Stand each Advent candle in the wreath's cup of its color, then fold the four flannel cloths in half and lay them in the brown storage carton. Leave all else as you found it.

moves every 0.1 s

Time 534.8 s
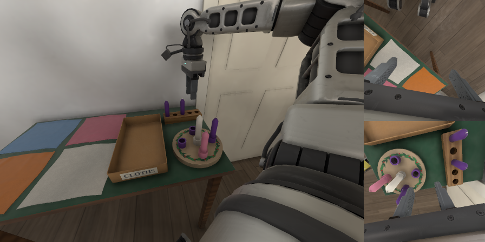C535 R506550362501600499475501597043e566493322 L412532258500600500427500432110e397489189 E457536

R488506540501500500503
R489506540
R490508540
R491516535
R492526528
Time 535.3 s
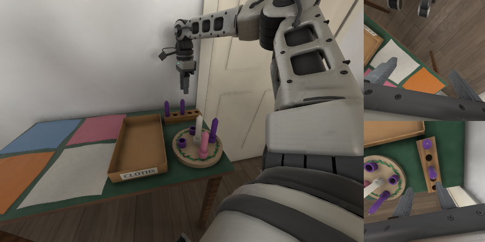C535 R500555382501600499475501597046e549496330 L412532258500600500427500432110e397489189 E457536

R495535517
R499539507
R501537502
R501531500500500501497
R500522500
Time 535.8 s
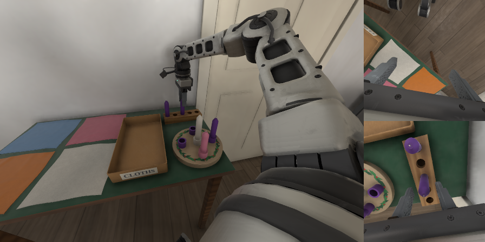C535 R499573387500600500475500597046e546503334 L412532258500600500427500432110e397489189 E457536

R500515500500500500497
hold
R500502499
hold
hold
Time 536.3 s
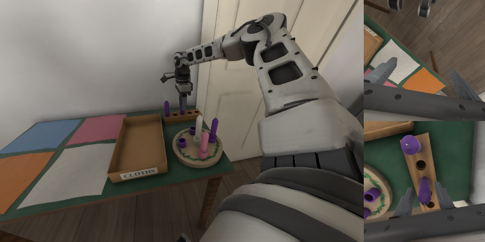C535 R499577387500600500475500597043e546504335 L412532258500600500427500432110e397489189 E457536

hold
hold
R500500500500500500494
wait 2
R500500500500500500494
hold
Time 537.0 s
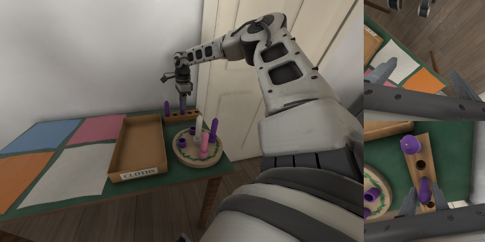C535 R499577387500600500475500597031e546504335 L412532258500600500427500432110e397489189 E457536

R500500500500500500494
hold
R500500500500500500494
hold
R500500500500500500494
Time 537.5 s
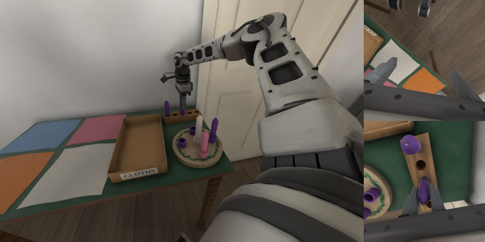C535 R499577387500600500475500597021e546504335 L412532258500600500427500432110e397489189 E457536

hold
R500500500500500500494
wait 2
R500494500
R500486501
R500476501
R500470499
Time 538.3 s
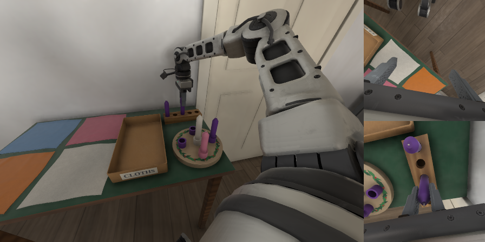C535 R499571387500600500475500597021e546502334 L412532258500600500427500432110e397489189 E457536

R500465497
R502464493e507490493
R505473482
R509484471
R512493464500500500500
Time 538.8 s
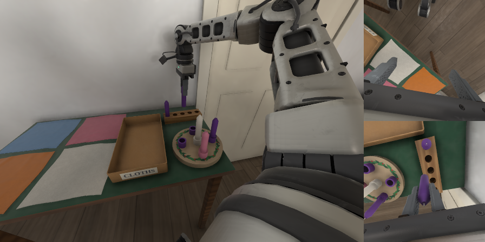C535 R501556379500600500475500597021e553496329 L412531258500600500427500432110e397489189 E457536

R512498462
R512500462
R512501462
R512503462
R511507464
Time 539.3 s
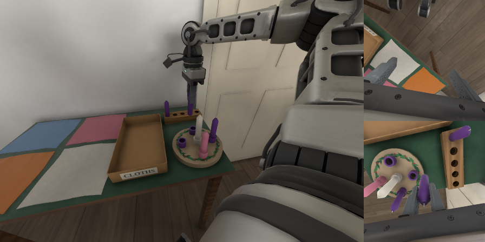C535 R508556359500600500475500597021e570496322 L412531258500600500427500432110e397489189 E457536

R508514474
R505520485
R502520493
R501514498
R500507500
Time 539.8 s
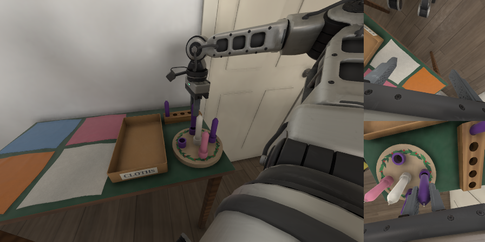C535 R510564351500600500475500597021e575500321 L412531258500600500427500432110e397489189 E457536

hold
hold
hold
R500502500
R500504500
R500506500501500500500
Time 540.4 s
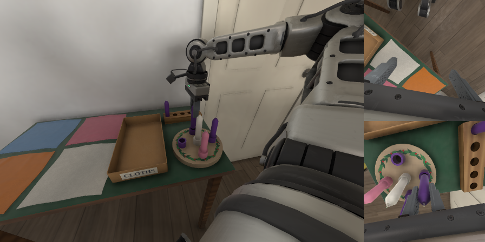C535 R510566351500600500475500597021e575501322 L412531258500600500427500432110e397489189 E457536

R500507500
R500508500
R500509500
R500510500
R500510500
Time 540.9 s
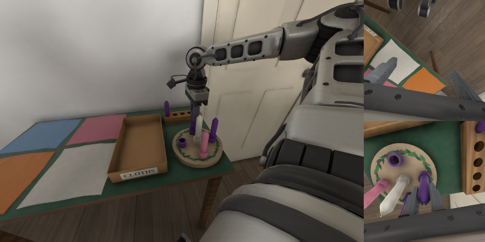C535 R510571351500600501475499597021e575502322 L412531258500600500427500432110e397489189 E457536

R500509500
R500507500
R500505500
R500503500
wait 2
R500502500
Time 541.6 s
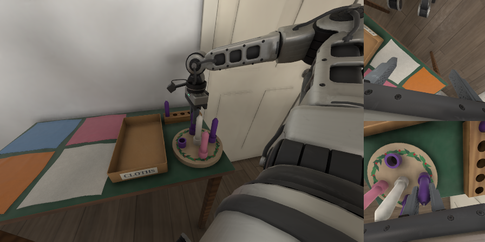C535 R510573351500600501475499597021e575503323 L412531258500600500427500432110e397489189 E457536

R500500500500500501517
hold
hold
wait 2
R500499500
R500498500
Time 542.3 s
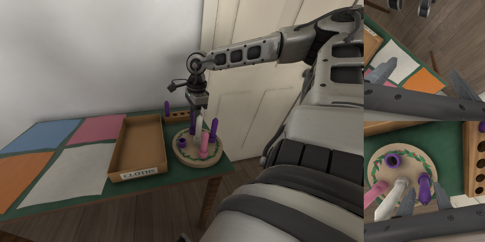C535 R510573351499600501475499597038e575503323 L412531258500600500427500432110e397489189 E457536

hold
hold
hold
R500493500
R500485500
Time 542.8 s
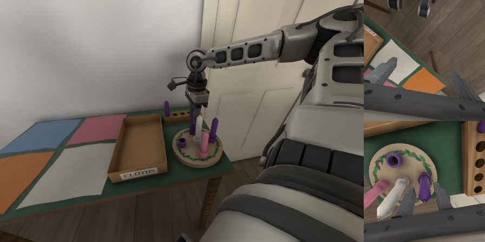C535 R510571351499600501475499597038e575503322 L412531258500600500427500432110e397489189 E457536

R500476500499500499500
R500470500
R498464502
R494463506500500500503
R485473515
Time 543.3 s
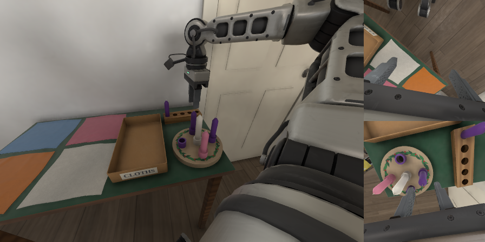C535 R508554353500600500475500597041e573496320 L412531258500600500427500432110e397489189 E457536

R477486524
R472495528
R471500529
R471502530
R471503530500501500504
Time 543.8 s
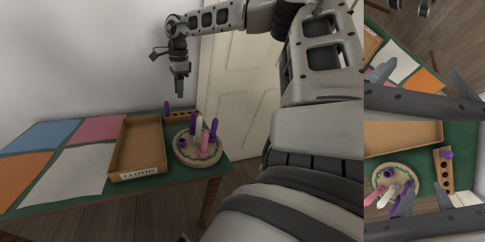C535 R495552367501600500475501597041e553491325 L412531258500600500427500432110e397489189 E457536

R471503530e462512516
R471505529e464517515
R475515526
R480524521
R489533512
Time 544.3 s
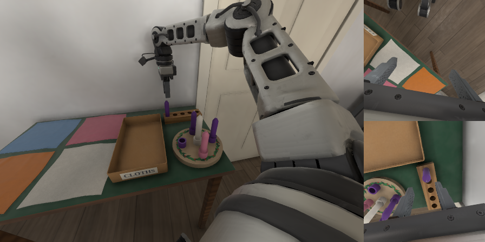C535 R480559381501600499476501597045e534499333 L412531258500600500427500432110e397489189 E457536

R496538505
R500536502
R500530501
R500522500
R501515499
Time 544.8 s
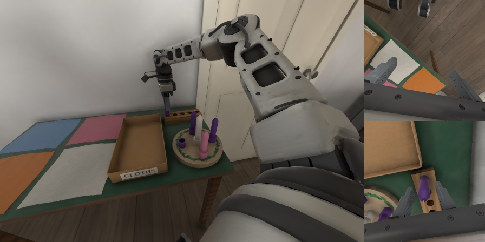C535 R480576382501600500475501597045e532505335 L412531258500600500427500432110e397489189 E457536

R500507500
R500502500
hold
hold
R500500500500500500494
hold
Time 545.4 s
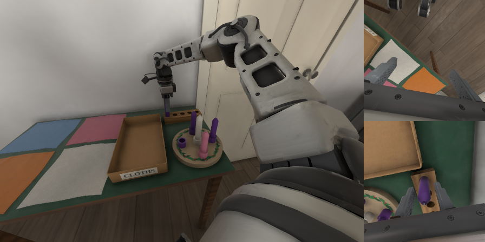C535 R480577382501600500476500597039e532505336 L412531258500600500427500432110e397489189 E457536

R500500500500500500494
hold
R500500500500500500494
hold
R500500500500500500494
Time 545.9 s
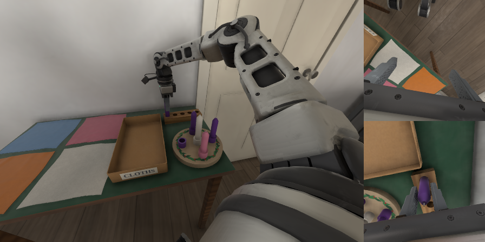C535 R480577382501600500476500597027e532505336 L412531258500600500427500432110e397489189 E457536

hold
R500500500500499500494
hold
R500500500500500500494
hold
hold
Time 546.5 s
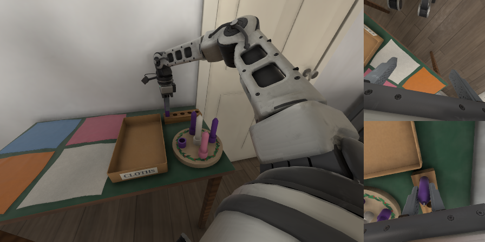C535 R480577382501600500475500597021e532505336 L412531258500600500427500432110e397489189 E457536

R500493500
R500484500
R500474500
R500467499500500501500
R502463495
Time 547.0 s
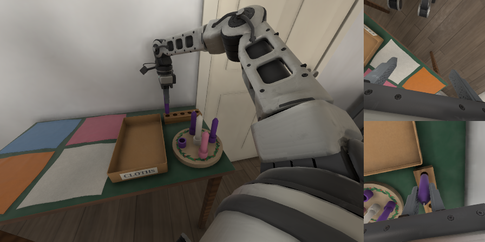C535 R480565381500600500475500597021e533502334 L412531258500600500427500432110e397489189 E457536

R504463489e512487493
R509475476e525491495
R513488465e535493494
R515496460e536493492
R516499459e534494491
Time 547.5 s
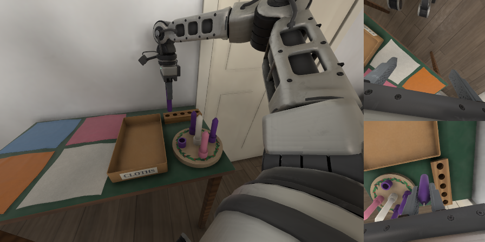C535 R486555366500600500475499597021e547496330 L412531258500600500427500432110e397489189 E457536

R516500459e532496491
R516500459e529499491
R516501458
R516501458
R515502459
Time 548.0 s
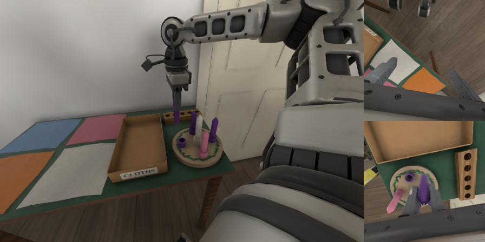C535 R494555344499600500475499597021e563495325 L412531258500600500427500432110e397489189 E457536

R514506462
R511514471
R507521482
R503521491
R501516497500500500500
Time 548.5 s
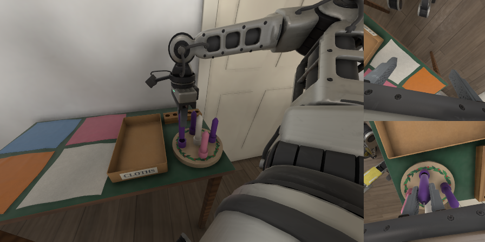C535 R498563332500600500475500597021e570498324 L412531258500600500427500432110e397489189 E457536

hold
R500502500
R500500500
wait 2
R500501501
R500503501
R500506501
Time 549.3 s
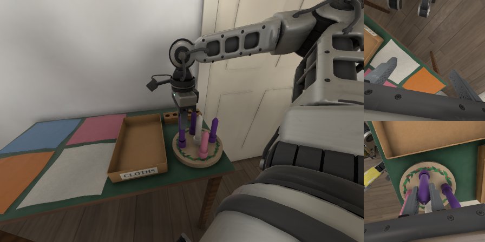C535 R498565333500600500475500597021e569499324 L412531258500600500427500432110e397489189 E457536

R500508500
R500509500
R500510500
R500510500
R500510500
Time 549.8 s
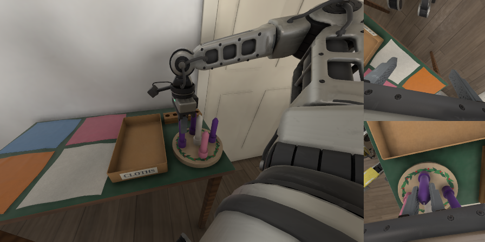C535 R499570333500600500475500597021e569500325 L412531258500600500427500432110e397489189 E457536

R500509500
R500507500
R500505500
R500503500
R500504500
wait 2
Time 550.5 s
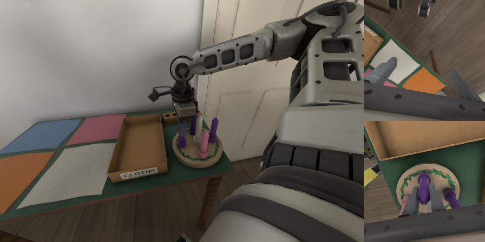C535 R498573333500600500475500597021e568501326 L412531258500600500427500432110e397489189 E457536

R500502501e501504502
R500500501500500500519
hold
R500500500
hold
hold
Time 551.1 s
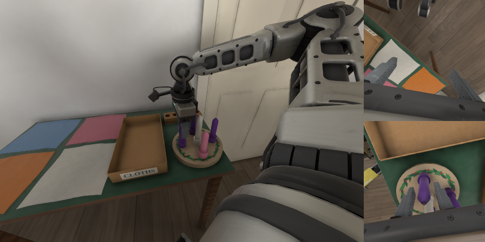C535 R499573333500600500475500597040e568502326 L412531258500600500427500432110e397489189 E457536

R500499500
R500498500
hold
hold
hold
R500492500
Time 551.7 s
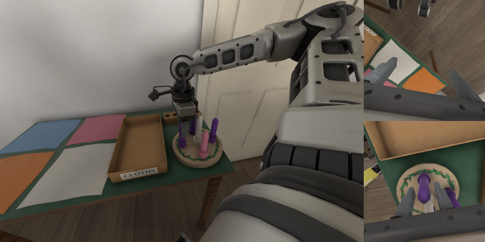C535 R499573333500600500475500597040e569501326 L412531258500600500427500432110e397489189 E457536

R500484500
R500474500
R500468500
R499461499500499500500
R496458497
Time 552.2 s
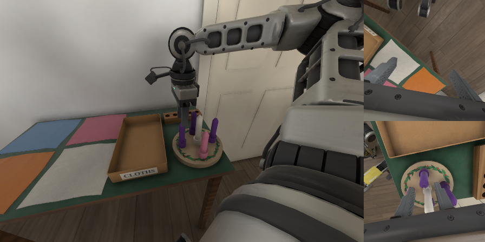C535 R498558333500600500475500597040e570497323 L412531258500600500427500432110e397489189 E457536

R487462492
R478470486
R470481482
R464489479e465479497
R462494477e462487502
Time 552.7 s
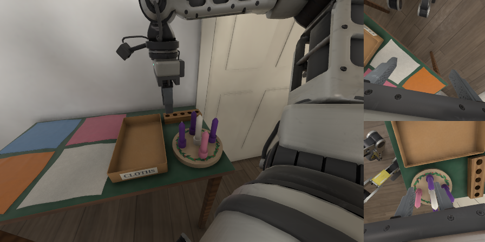C535 R486544325500600500474500597040e557485319 L412531258500600500427500432110e397489189 E457536

R463495478e463496507
R467495480e467503510
R472496483e471506510
R480497488e479505507
R487498493e486503503
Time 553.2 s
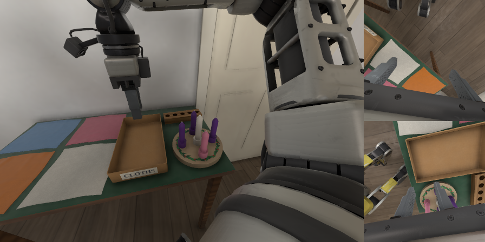C535 R469541315500600500474500597040e541485323 L412532258500600500427500432110e397489189 E457536

R493499496e493501501
hold
hold
hold
B500500503
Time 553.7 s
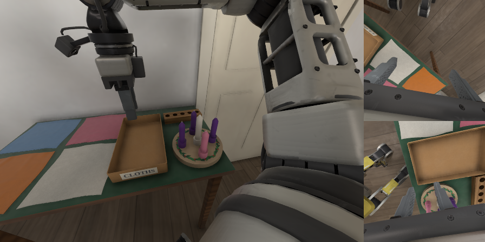C535 R468541314500600500474500597040e539486323 L412531258500600500427500432110e397489189 E457536

B500500511
B501500523
B502500535
R499500500 L499500499 B502500546
B503500555
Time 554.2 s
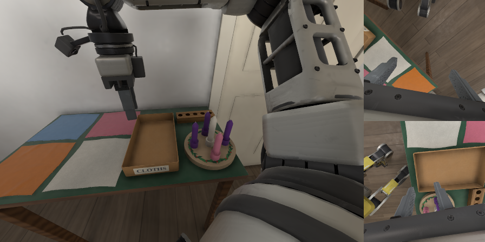C535 R468541314500600500474500597040e541486322 L411531258500600500427500432110e397489191 E457536

B503500563
B503500570
R499500499 B503500575
L500500499 B504501578
B504501578
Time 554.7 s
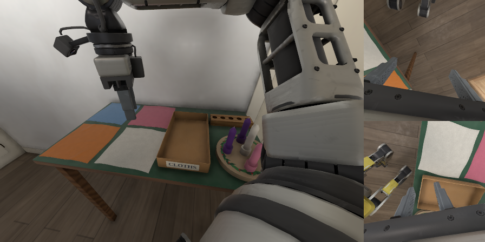C535 R467541314500600500474500597040e542485322 L411531258500600500427500432110e396489191 E457536

R500500500 B504500577
B503500574
B503500569
B503500561
B503500553
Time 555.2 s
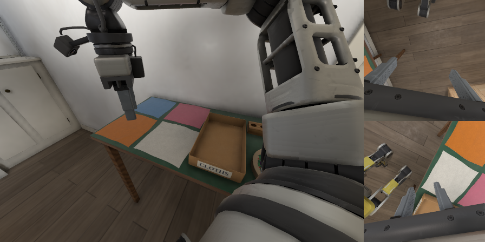C535 R467541314500600500474500597040e541485322 L411531258500600500427500432110e397489190 E457536

R501500501 L501500501 B502500544
B501500533
R501500500 B501500521
R501500500 B501500509
L500500501 B507500502
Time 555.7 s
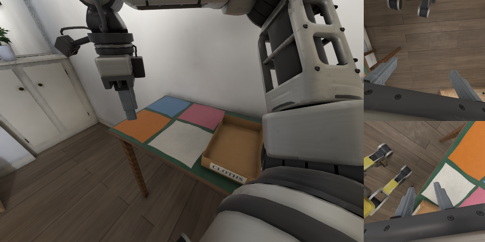C535 R468541314500600500474500597040e539485323 L412531258500600500427500432110e397489188 E457536

B520500499
B535500499
R499501502499500499500 B547500500
B555500500
B559500500
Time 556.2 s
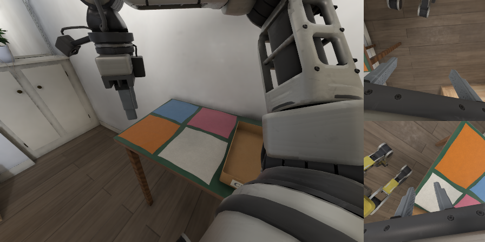C535 R468541314500600500474500597040e541486321 L412531258500600500427500432110e399489186 E457536

B559500500
B554500500
B545500500
B533500500
B518500500
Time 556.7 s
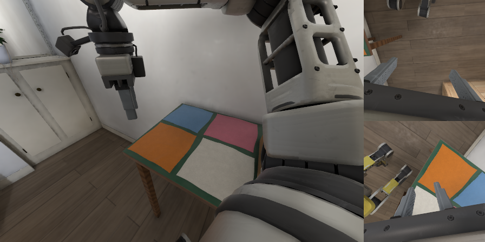C535 R468541314501600500474501597040e540485322 L412532258500600500427500432110e398489188 E457536

B506500498
B500500493
B501500486
B503500477
L500500501 B505500469
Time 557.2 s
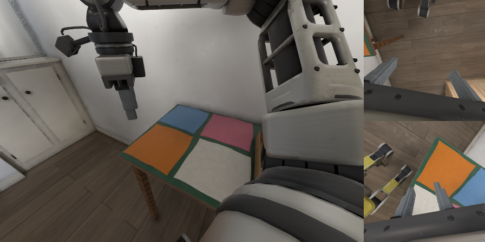C535 R468541314500600500474500597040e538486323 L412531258500600500427500432110e398489187 E457536

B506500461
B508500454
L500500501 B509500447
B509499440
R501500500 B509499435
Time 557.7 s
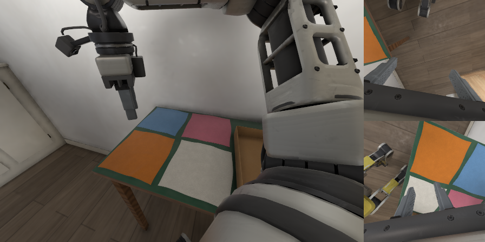C535 R468541314500600500474500597040e537486324 L412531259500600500427500432110e398489186 E457536

B510499430
B511500426
B512500422
B512499420
B512499418
